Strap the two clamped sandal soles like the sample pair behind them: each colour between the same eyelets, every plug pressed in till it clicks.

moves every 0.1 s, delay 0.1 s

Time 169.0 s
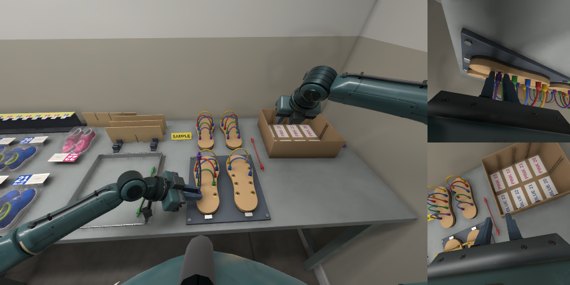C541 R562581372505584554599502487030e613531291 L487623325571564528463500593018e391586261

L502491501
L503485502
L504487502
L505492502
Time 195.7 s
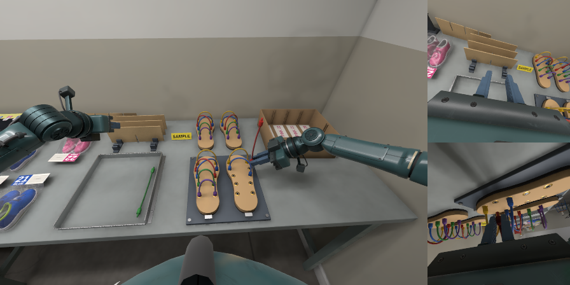C541 R535615355425564517478500402012e615555286 L413581364500561579600496503031e375562257

hold
hold
hold
hold
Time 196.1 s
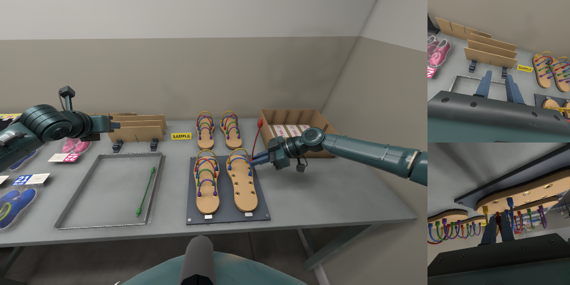C541 R535615355425564517478500402012e615555286 L413581364500561579600496503031e375562257

R500506500
R500512501
R500513501
R500511500
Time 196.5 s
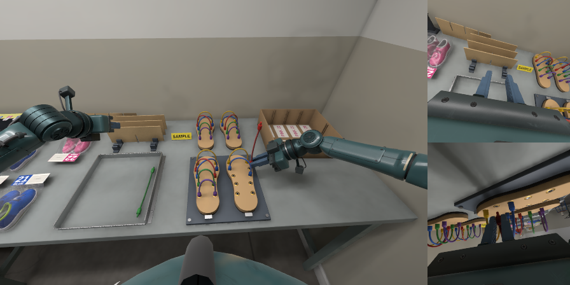C541 R535619355425564517478500402012e613557287 L413581364500561579600496503031e375562257

R500509500
R500508500
R500509499
R501510499
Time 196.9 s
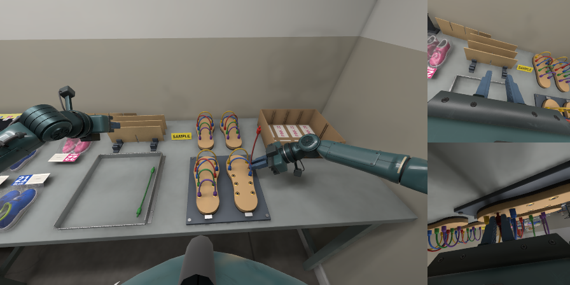C541 R535622355425564517478500402012e613559287 L413581364500561579600496503031e375562258

hold
R501507499
hold
hold
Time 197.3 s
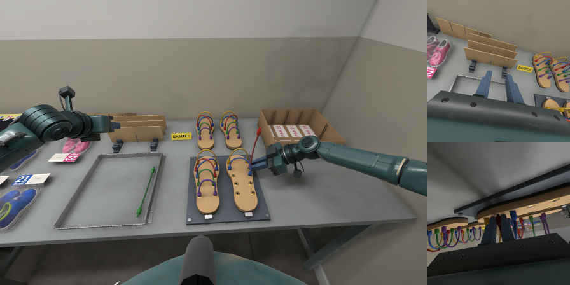C541 R535622355424563517478501402012e613560287 L413581364500561579600496503031e375562258

R500504500e499496503
R500502500499500498510
R500501500499500499507
hold
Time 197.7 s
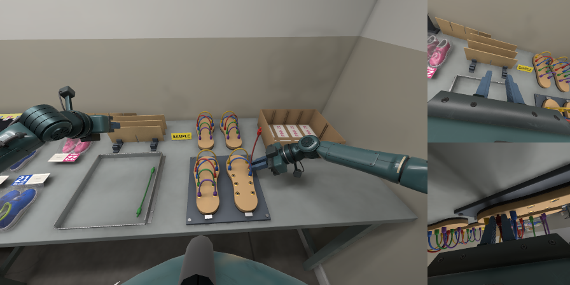C541 R535622355425564516478500402019e613559287 L413581364500561579600496503031e375562257

hold
R500499500
R498492501
R497484501
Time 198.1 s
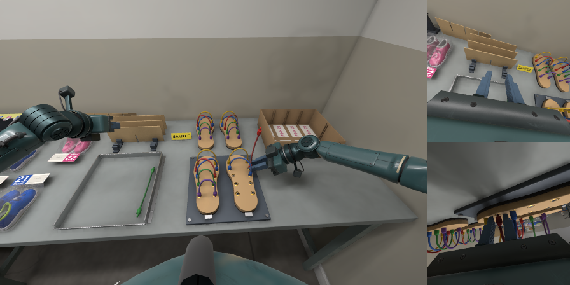C541 R535621355425564516478500402019e613558287 L413581364500561579600496503031e375562257

R496485501
R496491501
R498496501
hold
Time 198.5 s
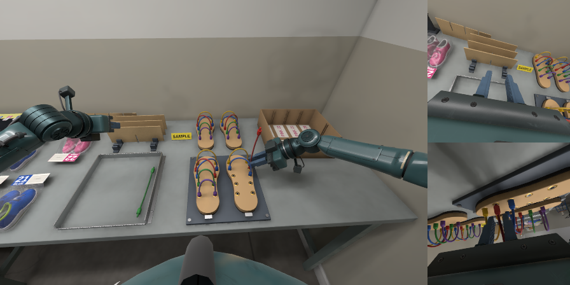C541 R534617356425564516478500402019e613556288 L413581364500561579600496503031e375562257

hold
R499500500500500500482
hold
hold
hold
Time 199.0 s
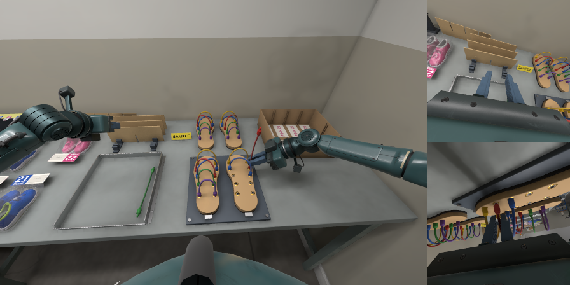C541 R533616356425564516478500402005e613556288 L413581364500561579600496503031e375562257

R500502500
R500511499500500499500
R500520497499500498500
R501523496498499497500
